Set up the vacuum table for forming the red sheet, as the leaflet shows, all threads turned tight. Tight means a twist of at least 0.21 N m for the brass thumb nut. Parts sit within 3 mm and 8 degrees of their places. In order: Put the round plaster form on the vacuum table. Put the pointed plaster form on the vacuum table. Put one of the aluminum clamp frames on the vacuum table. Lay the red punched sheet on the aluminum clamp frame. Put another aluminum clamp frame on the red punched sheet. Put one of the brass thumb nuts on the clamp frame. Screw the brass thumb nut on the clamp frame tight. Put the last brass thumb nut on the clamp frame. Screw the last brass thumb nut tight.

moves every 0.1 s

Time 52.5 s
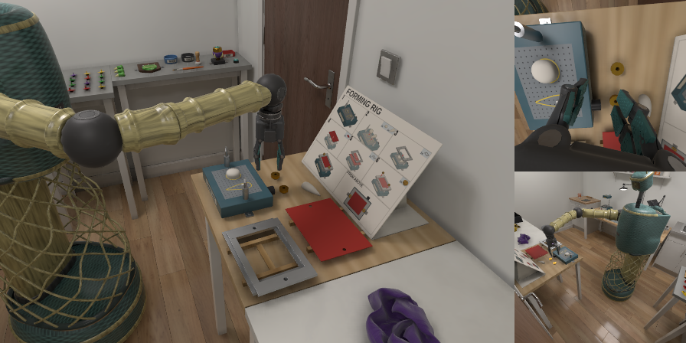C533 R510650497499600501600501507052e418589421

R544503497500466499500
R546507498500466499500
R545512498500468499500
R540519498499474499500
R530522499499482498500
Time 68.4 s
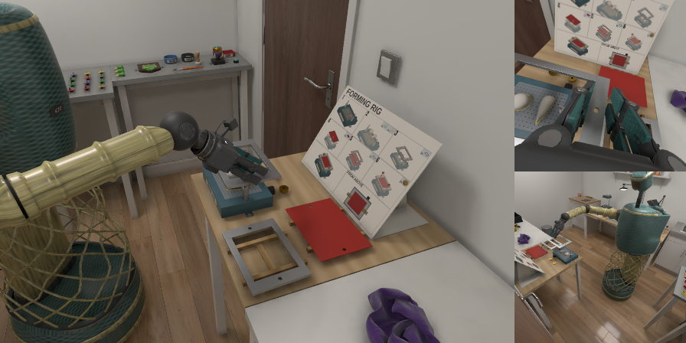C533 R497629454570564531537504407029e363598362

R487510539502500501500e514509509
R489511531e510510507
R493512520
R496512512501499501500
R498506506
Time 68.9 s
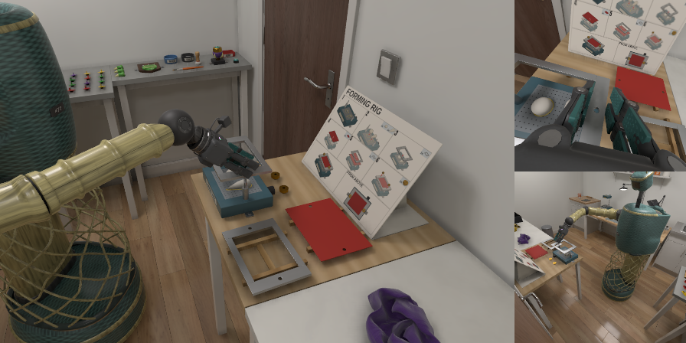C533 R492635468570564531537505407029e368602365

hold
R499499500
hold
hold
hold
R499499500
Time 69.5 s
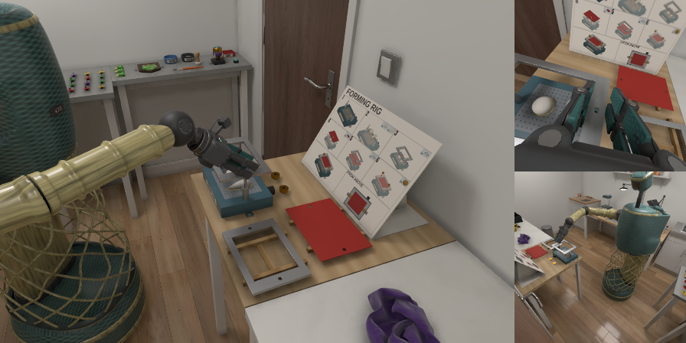C533 R492636469569565532537505407029e368602365

hold
hold
hold
R500500500501501499500
R499500500500502497500
R498501500500501497500
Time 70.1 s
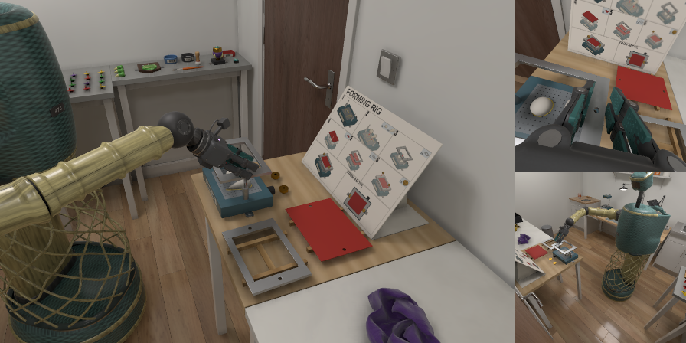C533 R491636468571563530536504407029e368603365

R499503501501500498500
R500504501501500499500
R500504501
R499504501
R499504501
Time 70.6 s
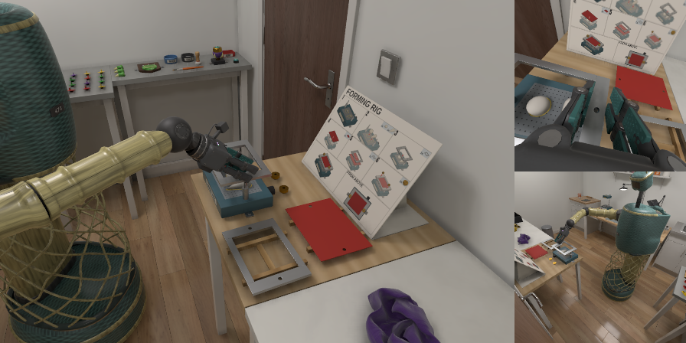C533 R491639468573562530536503407029e367605365

R499504501
R500505501
R500505500
R499504500
R499504500
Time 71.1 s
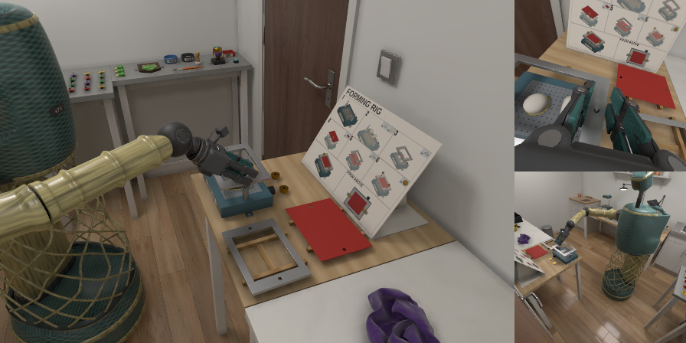C533 R491642468573562530536503407029e367606365

R500504501
R500499501
hold
hold
hold
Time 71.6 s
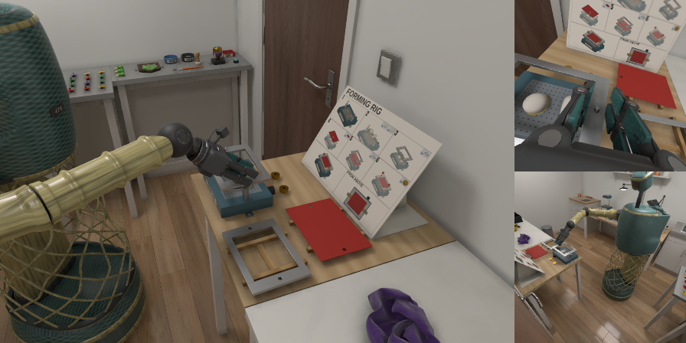C533 R491642468573562530536503407029e367606365

R499498500
hold
hold
R500500501
R501501501
R500501501
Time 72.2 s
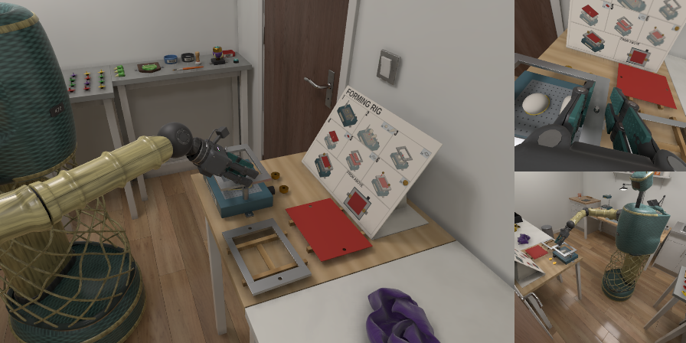C533 R491642468573562530536503407029e367606365

R499501502
R499501501
R498501500
R498501499
R499501499
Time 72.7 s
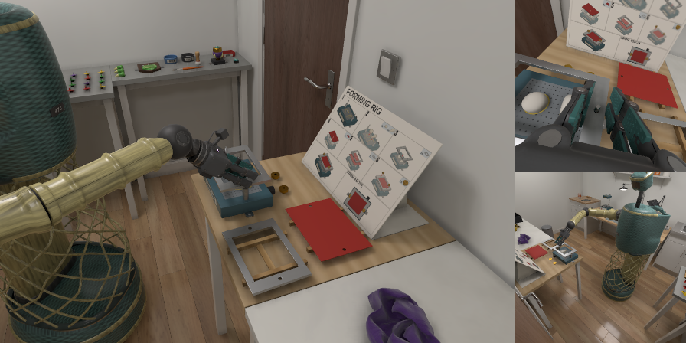C533 R491644469573561530536503407029e367607365

R500501499
R500501500
R501501500500501500500
R501501501
R501501501
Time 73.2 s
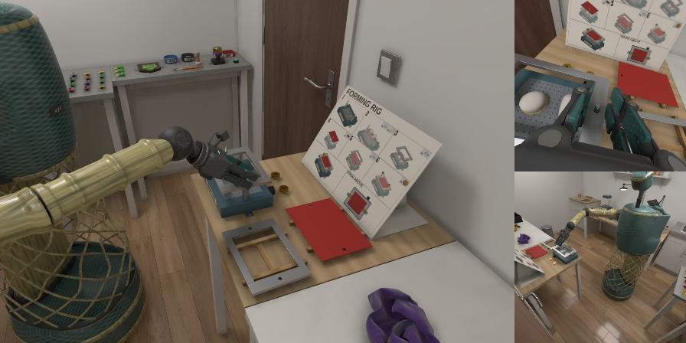C533 R492645468573562530535503407029e367607365

R500501501501500500500
R499501501
R499501500
R499501500
hold
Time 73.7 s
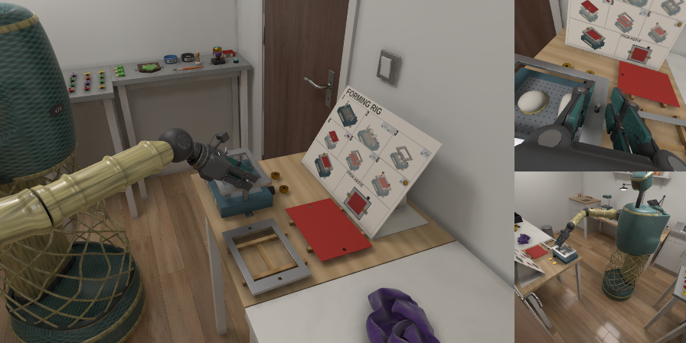C533 R491646468573561530535503407029e367608365

hold
R500499501500500500514
hold
hold
hold
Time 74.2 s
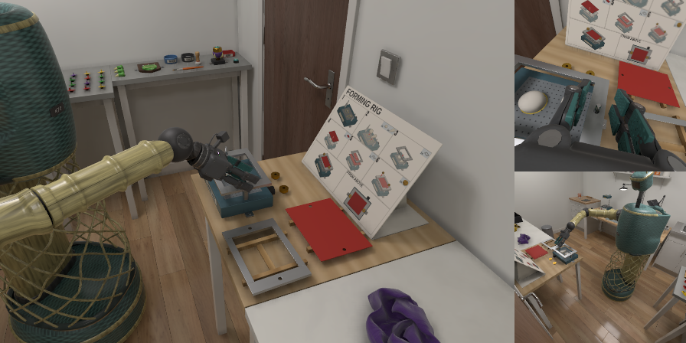C533 R491646469573561530535503407044e367608365

hold
hold
R500491500
R501482498
R508476492
R516477484499499500496
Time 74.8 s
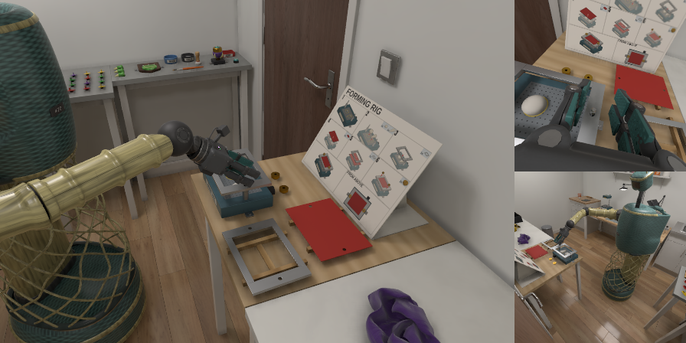C533 R493639467573561530535503407044e367604365

R524490475495496499500e502489500
R529505470491492498493e504494502
R526513473484487496500
R521513479478482493495
R516513484475480492500
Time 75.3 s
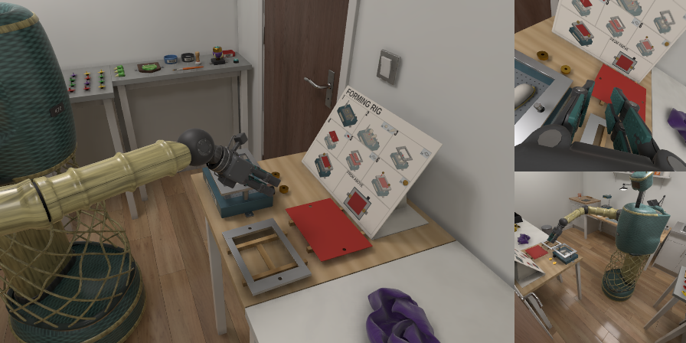C533 R506641453571564530553479418028e370598366

R515513485475479493496
R514514486475479493500e507492504
R513514487475479493496e508494505
R513514487475478493500e508493505
R513513488476478494500e509493506
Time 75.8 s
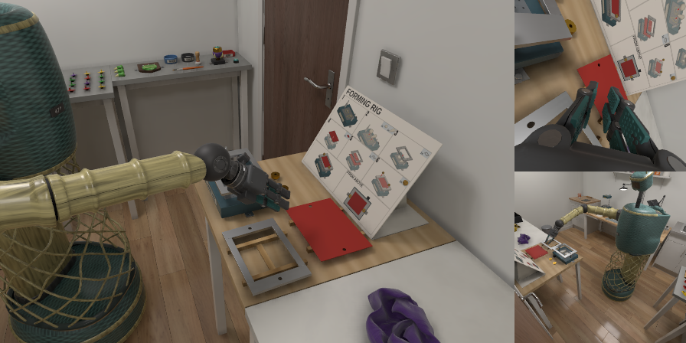C533 R515648445569567527572441463020e374593368

R513516488476478494500
R515516488477478494500
R515520487478479494500
R515520488481482495497
R511519491488489497500
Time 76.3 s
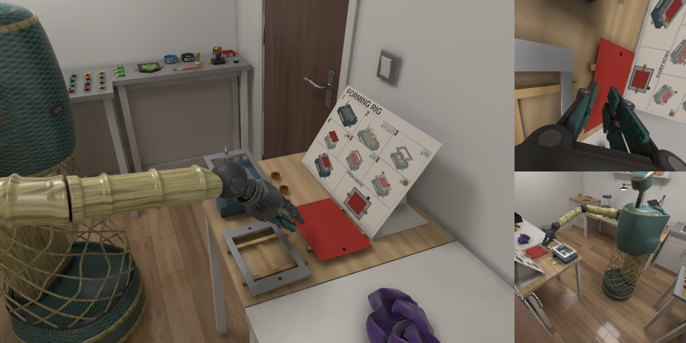C533 R523659438566571526568429519017e380592373

R508515495495495499500
R504508499
hold
hold
hold
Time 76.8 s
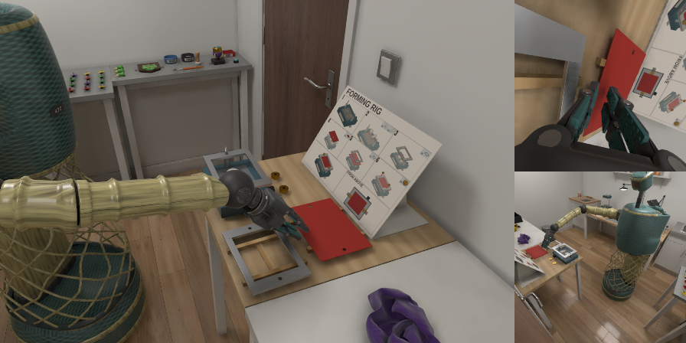C533 R525663437566571525566430525017e382593374

R503504502
R507508503
R508509503
R506506503e504508504
R505503504e504508504
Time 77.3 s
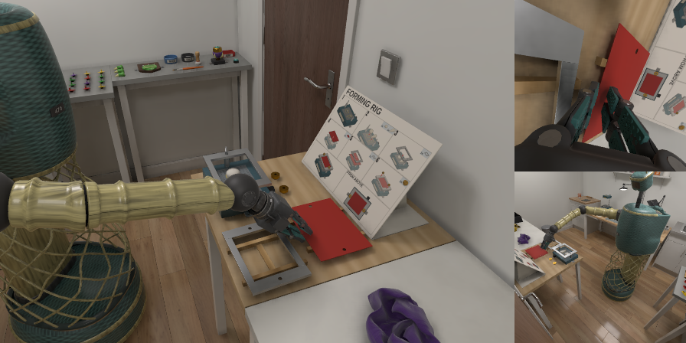C533 R528666438566571525566430525017e384596376

R505502503e504503504
R504500502e502501502
Re501500501
hold
hold
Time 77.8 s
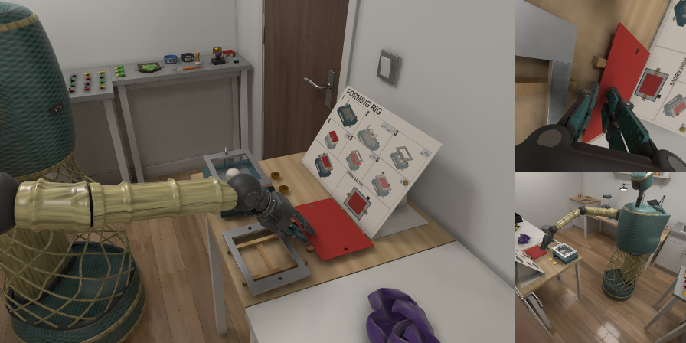C533 R529667439566571525566430525017e386596378

hold
R500500501500500500483
hold
hold
hold
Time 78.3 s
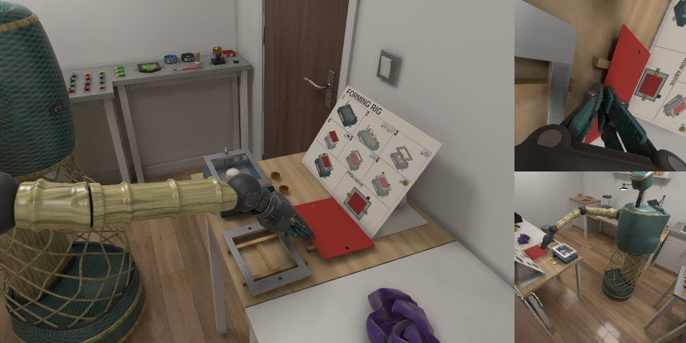C533 R529667439566571525566429525005e385597378

R500500500500500500500
hold
hold
hold
R499499500502500495500
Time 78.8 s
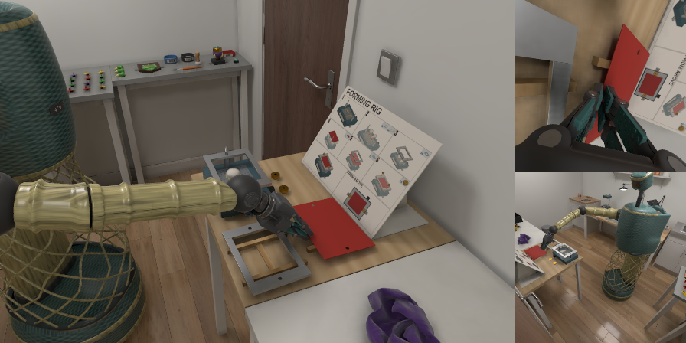C533 R530667439567570526565428525005e385597377

R499497500504500490500
R498496500505500487500
R499495500505500486500
R499495501505500486500
R500493502506500485500
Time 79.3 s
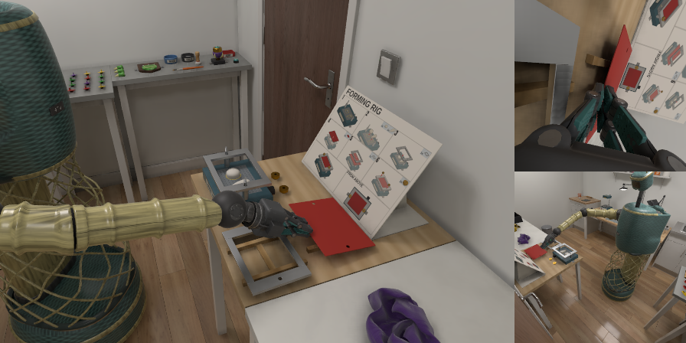C533 R529664439582548531545412517003e378605372

R500493502506500484500
R501493501506500484500
R501492501506500485500
R501491500505500486500
R499487499503500491500
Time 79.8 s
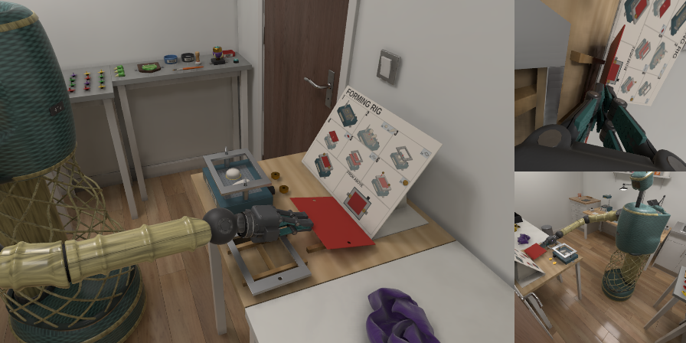C533 R529661439591524535522403509002e368631373

R495483499
R489476503
R483471507e490489488
R476472512
R470475518
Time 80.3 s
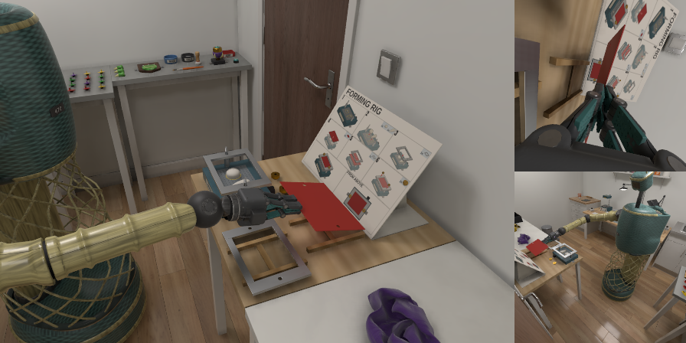C533 R520647442591521535520402508002e362630368

R467479521
R466483523
R465486525501500498500e481515496
R465488526e482521499
R464491526501500497500
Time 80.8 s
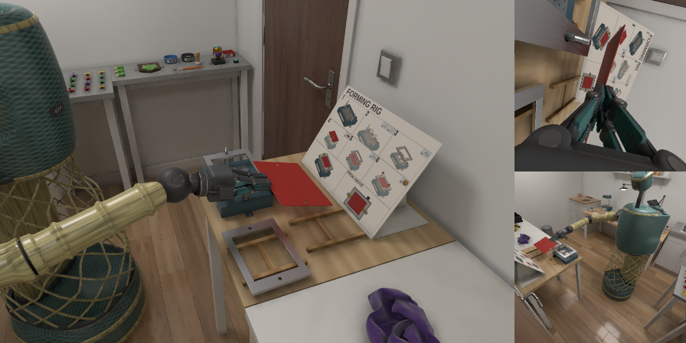C533 R500638455592520534518402507002e352635365

R464492526502500497500
R464493527502499496500
R464495528501499496500e484522504
R465497527501500497500e485525507
R465499527502500497500
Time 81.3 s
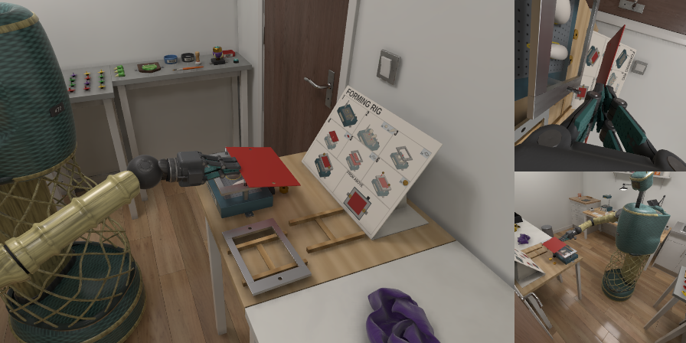C533 R480636469593514535513401504002e343647366

R465501527501500497500
R466503526501500497500
R471506523e489523509
R476508520501500498500e490522509
R485509514e492515507
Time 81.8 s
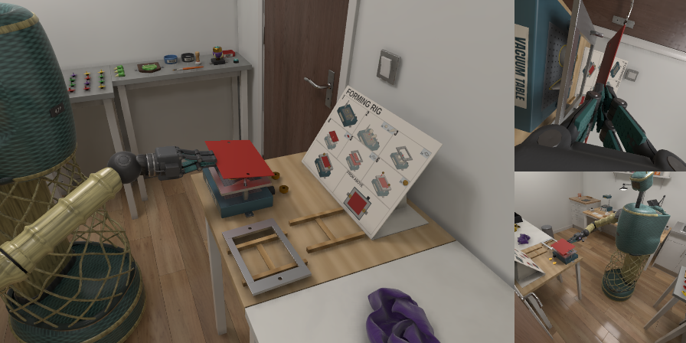C533 R464639482593509535509400503002e337658370

R492510507e493510505
R496507503e496505502
Re499502501
hold
hold
R500500501500500499500
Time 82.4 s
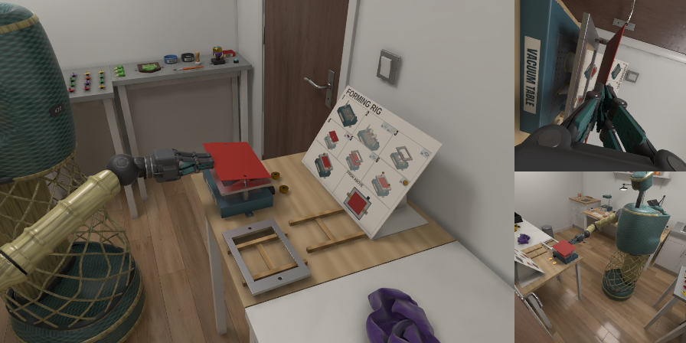C533 R462641483593509535509400503002e335661371

R500501501500500498500
R501502501500500497500
R501503501
R501505502
R501504501
